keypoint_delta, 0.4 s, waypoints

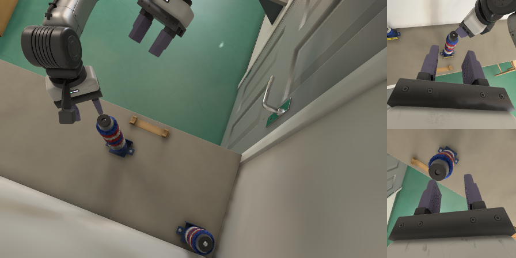R -189 536 240, 10 96 -26, -93 0 -38, 42. L -45 395 336, -51 55 -66, -79 0 61, 43. Base. Camera 841, 13 93 35, 99 -13 0

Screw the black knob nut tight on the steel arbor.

R539500465479509545475509557 L500500500500500499500500499 B500500500
